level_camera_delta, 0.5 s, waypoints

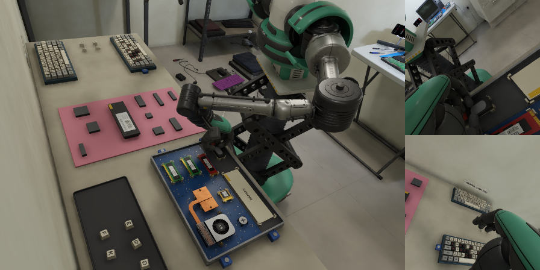R -89 330 1023, 0 100 0, -99 0 -16, 96, tips 15 -12 123, 21 106 124, 4 106 125, -13 107 122, -28 104 102. L 122 592 588, 0 100 0, -87 1 -49, 4, tips 17 -33 107, 18 -61 108, 6 -44 74, -10 -40 66, -22 -39 59. Base. Camera 620, 9 67 73, 99 -14 0

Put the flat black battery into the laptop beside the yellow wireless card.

R500500500 L492431502500490500506t500506501i499494500m500500500r500500500l500500500 B500500500
